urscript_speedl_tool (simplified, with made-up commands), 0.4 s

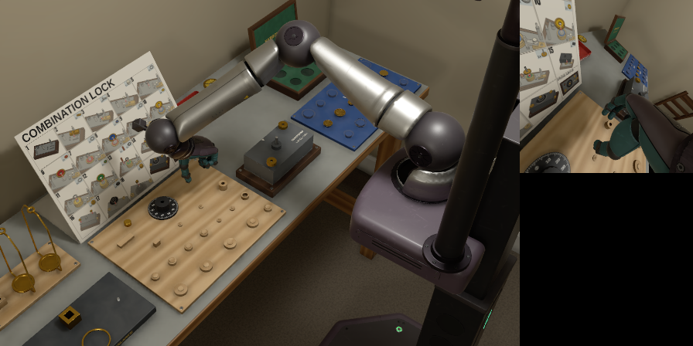R -152 1194 1180, 0 100 0, 57 0 82, 49, tips 15 15 125, 24 78 125, 6 79 125, -10 40 66, -21 39 60. Base. Camera 1272, 0 71 70, 100 0 0

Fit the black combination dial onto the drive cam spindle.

speedl(in_tool([0.043, -0.090, 0.012, 0.00, 0.01, -1.43]), a=5)
rq_move(125)
set_thumb([0.000, 0.000, 0.000])
set_index([0.000, 0.000, 0.000])
set_middle([0.000, 0.000, 0.000])
set_ring([0.000, 0.000, 0.000])
set_little([0.000, 0.000, 0.000])
set_base([0.000, 0.000, 0.000])
